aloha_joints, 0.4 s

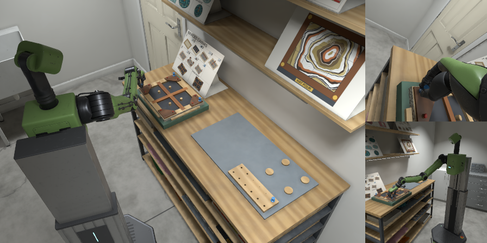R joints 44 17 48 -52 7, 708 -377 91, 5 -15 -99, 95 -29 9, 1, tips 15 38 125, 24 54 126, 7 54 125, -10 42 58. Torso joints 818. Base. Camera -918 -293 1294, 70 -15 -70, -26 -96 -6
[0.770, 0.299, 0.839, -0.911, 0.128, 0.01, 0.015, 0.038, 0.125, 0.024, 0.054, 0.126, 0.007, 0.054, 0.125, -0.010, 0.042, 0.058, 0.818, 0.000, 0.000, 0.000]

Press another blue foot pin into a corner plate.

[0.776, 0.296, 0.813, -0.892, 0.127, 0.00, 0.016, 0.046, 0.122, 0.023, 0.050, 0.124, 0.007, 0.050, 0.123, -0.010, 0.042, 0.057, 0.818, 0.000, 0.000, 0.000]
